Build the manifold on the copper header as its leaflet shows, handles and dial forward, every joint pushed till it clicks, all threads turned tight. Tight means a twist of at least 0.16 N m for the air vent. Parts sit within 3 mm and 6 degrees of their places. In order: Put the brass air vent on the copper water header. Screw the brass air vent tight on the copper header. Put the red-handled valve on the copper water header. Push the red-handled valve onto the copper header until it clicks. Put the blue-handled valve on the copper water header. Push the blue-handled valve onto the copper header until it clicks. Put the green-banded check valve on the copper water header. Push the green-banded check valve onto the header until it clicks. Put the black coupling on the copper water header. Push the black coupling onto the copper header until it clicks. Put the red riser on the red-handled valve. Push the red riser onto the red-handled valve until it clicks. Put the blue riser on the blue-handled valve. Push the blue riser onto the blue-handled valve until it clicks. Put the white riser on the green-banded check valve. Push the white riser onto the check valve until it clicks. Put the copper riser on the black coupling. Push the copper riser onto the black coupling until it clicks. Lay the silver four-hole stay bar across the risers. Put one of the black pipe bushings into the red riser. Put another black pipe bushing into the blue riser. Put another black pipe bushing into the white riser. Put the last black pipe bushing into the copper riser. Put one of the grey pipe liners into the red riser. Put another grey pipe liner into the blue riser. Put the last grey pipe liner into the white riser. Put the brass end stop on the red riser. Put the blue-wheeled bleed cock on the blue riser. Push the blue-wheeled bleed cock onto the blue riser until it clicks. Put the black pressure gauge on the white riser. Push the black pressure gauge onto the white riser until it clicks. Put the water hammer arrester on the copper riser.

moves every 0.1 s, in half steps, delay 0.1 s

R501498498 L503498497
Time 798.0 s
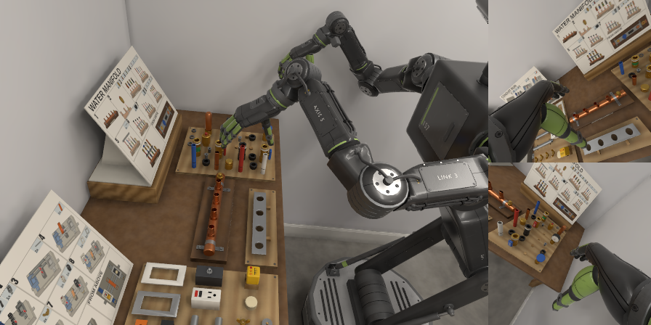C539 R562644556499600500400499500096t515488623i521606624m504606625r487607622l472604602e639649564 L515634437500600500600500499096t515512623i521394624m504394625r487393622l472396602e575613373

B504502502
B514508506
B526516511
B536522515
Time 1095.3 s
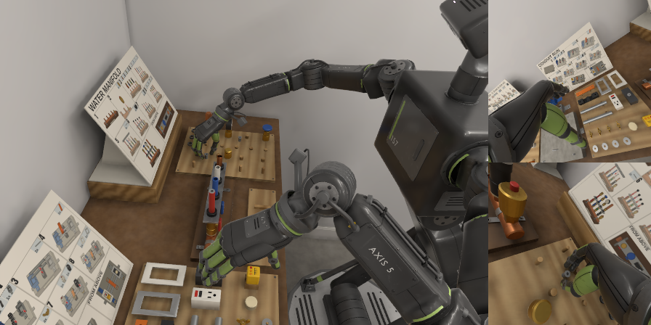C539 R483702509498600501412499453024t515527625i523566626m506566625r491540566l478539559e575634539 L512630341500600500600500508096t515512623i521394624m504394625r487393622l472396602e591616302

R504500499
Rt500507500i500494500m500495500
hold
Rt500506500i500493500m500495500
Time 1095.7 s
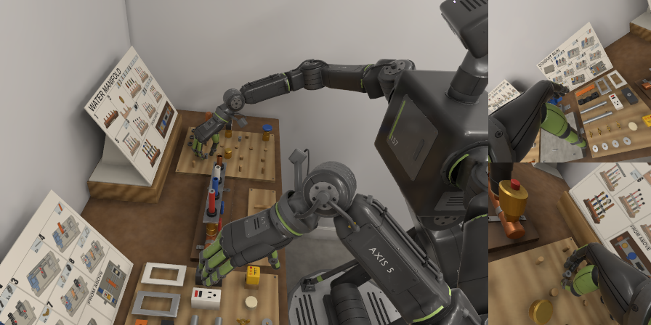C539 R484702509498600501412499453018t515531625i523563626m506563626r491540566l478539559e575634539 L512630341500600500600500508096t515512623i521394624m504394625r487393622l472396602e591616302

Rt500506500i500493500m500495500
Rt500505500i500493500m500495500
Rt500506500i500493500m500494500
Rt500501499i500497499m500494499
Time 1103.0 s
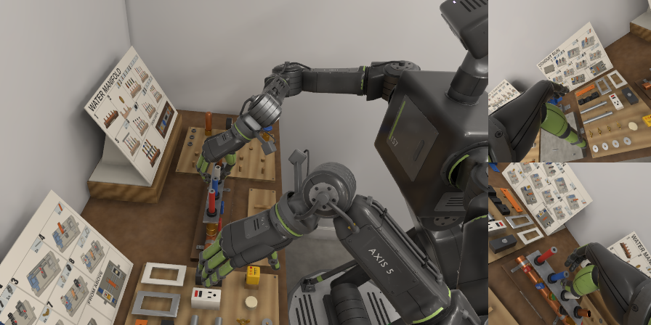C539 R495657428493599508404496471023t515529625i523568625m506565626r490541564l478539558e546622503 L512630341500600500600500508096t515512623i521394624m504394625r487393622l472396602e591616302

R504460507500502502500r500499501
R506444519500508502500i500499500r500499501l501500500e498470509
R508454539500516500500t500498500i500501500m500502500e502472518
R511480563498526500500e511492535
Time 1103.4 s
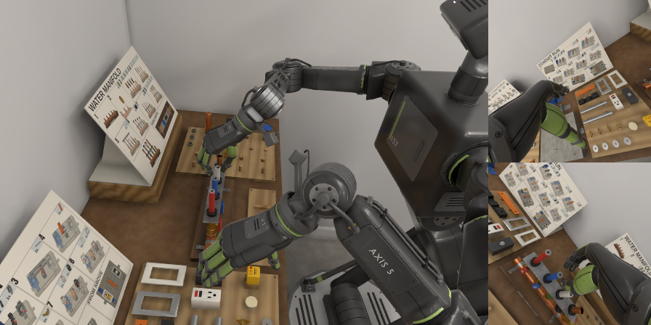C539 R495651428493599508404495472020t515529625i523565625m506565626r490541565l478539560e546619504 L512630341500600500600500508096t515512623i521394624m504394625r487393622l472396602e591616302

R513508577498534500500e517506542
R514522581498536500500i500501500
R514528579498536498500
R514530579498536498500
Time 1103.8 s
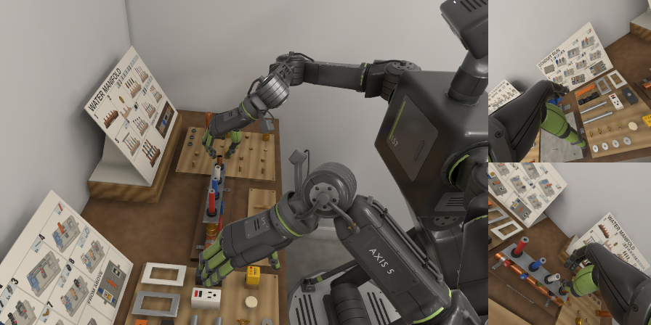C539 R498650444494599508400495496024t515528625i523566625m506566626r490540566l479539560e549619513 L512630341500600500600500508096t515512623i521394624m504394625r487393622l472396602e591616302

R515530576498534500500
R516530578498534500500
R514528581498536500500
R514528579498536500500e528508535
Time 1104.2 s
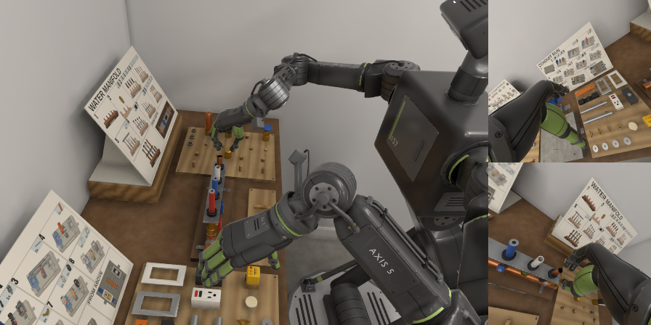C539 R501657461497600507403495523024t515528625i524566625m506567626r490540566l479539560e555623522 L512630341500600500600500508096t515512623i521394624m504394625r487393622l472396602e591616302

R514530579500536500500e528504535
R516530578500536500500
R515528576498534500500
R514528579498534500500
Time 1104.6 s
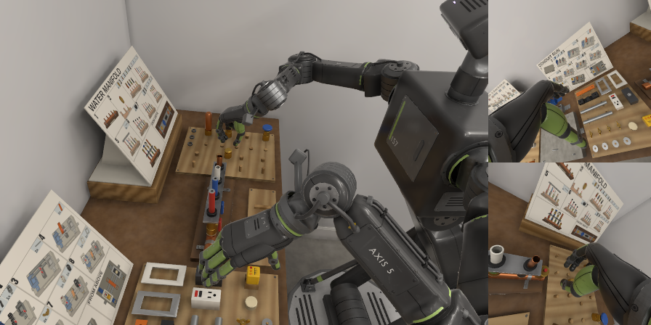C539 R504663478498600507413495549024t515528625i524566625m506567626r490540566l479539560e562625531 L512630341500600500600500508096t515512623i521394624m504394625r487393622l472396602e591616302

R514530579498536500500
R514530579498536500500
R513528577498536500500
R515528576498536500500e529498525
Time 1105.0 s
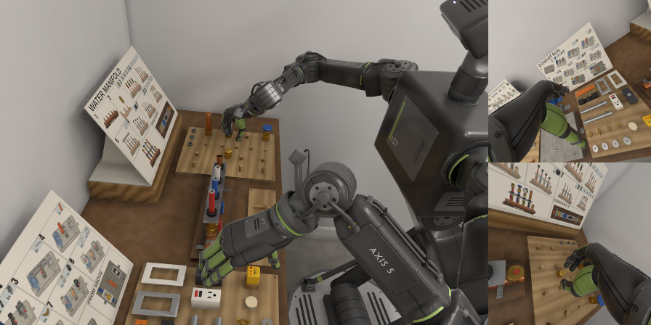C539 R507669493499600505426496568024t515528625i524566625m506567626r490540566l479539560e570627538 L512630341500600500600500508096t515512623i521394624m504394625r487393622l472396602e591616302

R515528576498534500500e527496521
R516530578498534500500e526498519
R513530577498536500500
R513528577498536500500
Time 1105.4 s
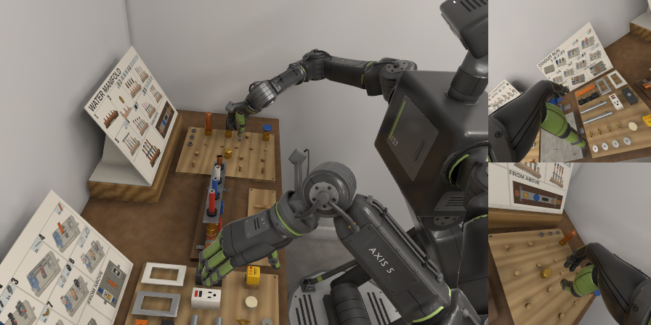C539 R509676510500600504447497585024t515528625i524566625m506567626r490540566l479539560e577626543 L512630341500600500600500508096t515512623i521394624m504394625r487393622l472396602e591616302

R513528577500534500500
R515528576500534500500
R516534568498532500500
R511544553498524500500
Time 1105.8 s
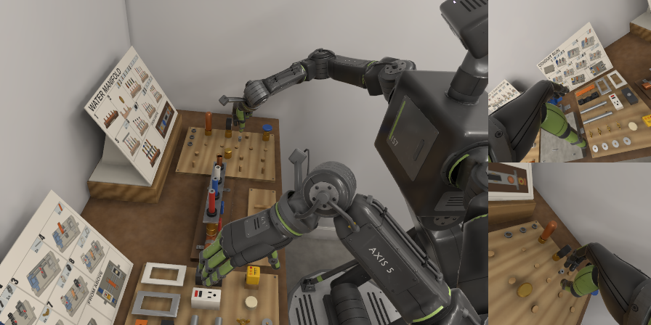C539 R513684530501600502475498597024t515528625i524566625m506567626r490540566l479539560e582627546 L512630341500600500600500508096t515512623i521394624m504394625r487393622l472396602e591616302

R507546533500516500500
R505536513
R503522504500502500500
hold
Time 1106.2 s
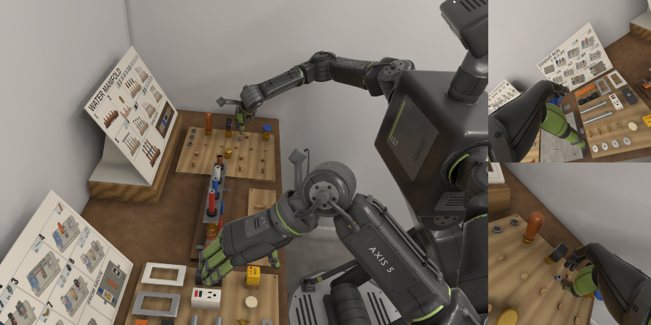C539 R514693538501600501488499599024t515528625i524566625m506567626r490540566l479539560e583629546 L512630342500600500600500508096t515512623i521394624m504394625r487393622l472396602e591616302

hold
hold
hold
R502498500
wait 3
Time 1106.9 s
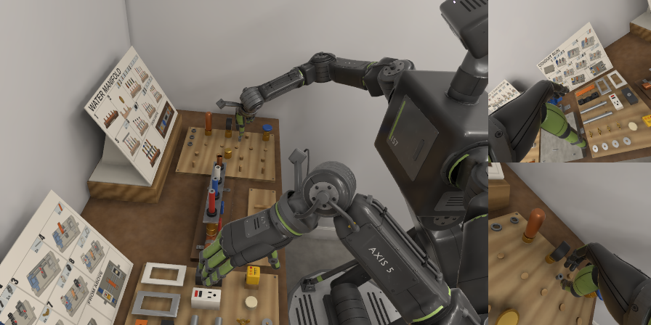C539 R514695538502600501488499599024t515528625i524566625m506567626r490540566l479539560e583630546 L512630341500600500600500508096t515512623i521394624m504394625r487393622l472396602e591616302

hold
R501498496
hold
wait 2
R502504500500500502500
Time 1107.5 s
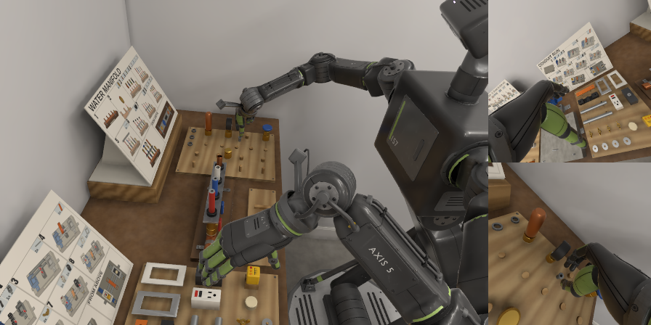C539 R514695537502600501488499599024t515528625i524566625m506567626r490540566l479539560e583630546 L512630341500600500600500508096t515512623i521394624m504394625r487393622l472396602e591616302

R502514500
R504524499498500502500e498502498
R502530500498500502500
R502524500
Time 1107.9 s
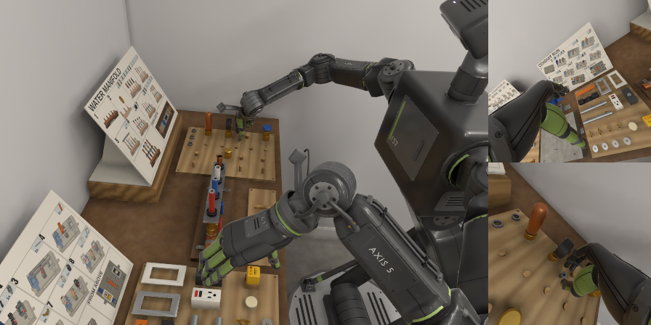C539 R514699537500600500488500599024t515528625i524566625m506567626r490540566l479539560e583630546 L512630341500600500600500508096t515512623i521394624m504394625r487393622l472396602e591616302

R502518500
R502508500
hold
R502498500500500502500
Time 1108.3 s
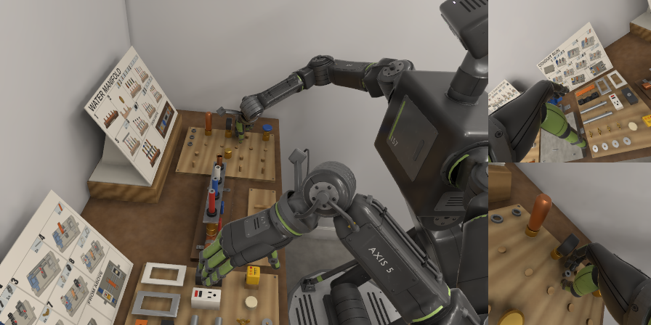C539 R514702537500600500488500599024t515528625i524566625m506567626r490540566l479539560e583632545 L512630341500600500600500508096t515512623i521394624m504394625r487393622l472396602e591616302

Rt500506500i500495500m500494500
hold
Rt500506500i500495500m500494499
Rt500505500i500495500m500494499
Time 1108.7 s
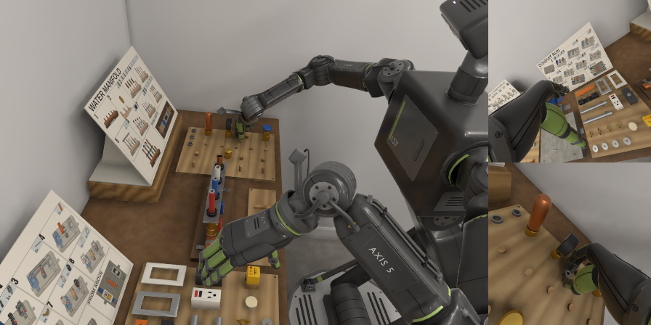C539 R514703537499600500488499599014t515533625i524562626m506561626r490540566l479539560e583632545 L512630341500600500600500508096t515512623i521394624m504394625r487393622l472396602e591616302

Rt500505500i500495500m500494500
Rt500505500i500494500m500495500
Rt500505500i500494500m500495500
Rt500503499i500498499m500499499
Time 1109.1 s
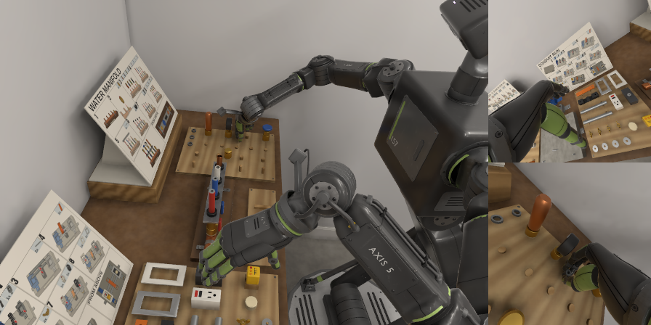C539 R514702537499600500488499599004t515537625i524557626m506555626r490540566l479539560e583632545 L512630341500600500600500508096t515512623i521394624m504394625r487393622l472396602e591616302

Rt501508497i499498498m500497498r500500498l500500499
Rr500500497l500500497
Rt501508498i499496499m500496499r500500497
Rt500506498r500500497l501500497
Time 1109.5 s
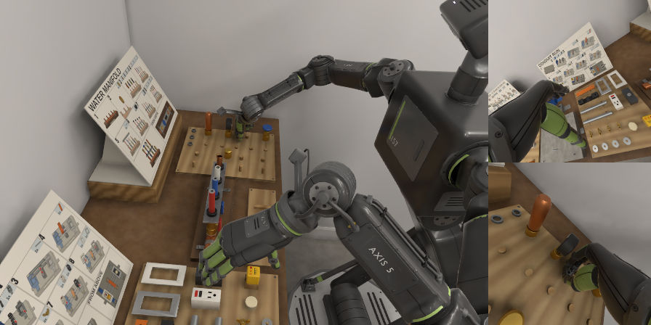C539 R514702537499600500488499599002t515539624i524557625m506555625r490540564l479539558e583632545 L512630341500600500600500508096t515512623i521394624m504394625r487393622l472396602e591616302

hold
Rm500496498r500501498l500501498
hold
R502496500
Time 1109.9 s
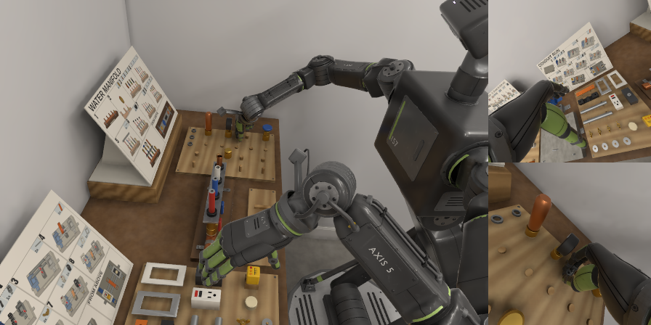C539 R514702537499600500488499599002t515538624i524556626m506555626r490540561l479539555e583632545 L512630341500600500600500508096t515512623i521394624m504394625r487393622l472396602e591616302

R502488500t501507498r500501498l500501499
R502478500
R502468500
R501458496
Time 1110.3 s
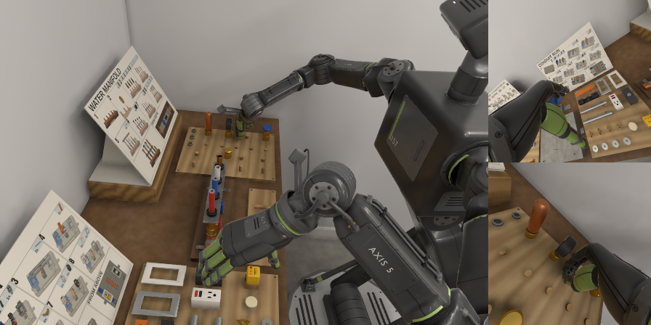C539 R514699537499600500488499599002t515538625i524556626m506554625r490542559l478541554e583631546 L512630341500600500600500508096t515512623i521394624m504394625r487393622l472396602e591616302

R499442484500498500500
R496430470502496500500
R493432444502492500500
R488440419502488500500
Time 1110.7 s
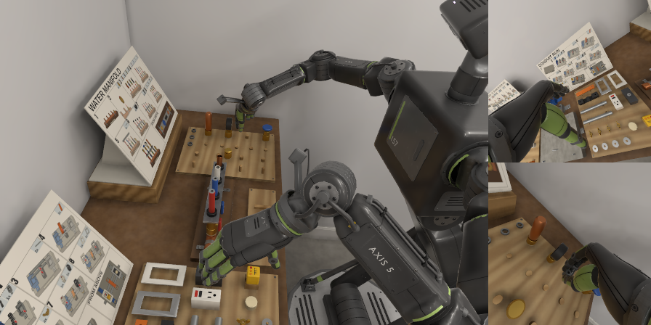C539 R513687533499600501486499599002t515538625i524556626m506554625r490542559l478541554e583628546 L512630342500600500600500508096t515512623i521394624m504394625r487393622l472396602e591616302

R483448407502488502500e450502465
R483456404502488502500e445502458
R485458403502486500500e444502454
R485460403502486500500e441490451
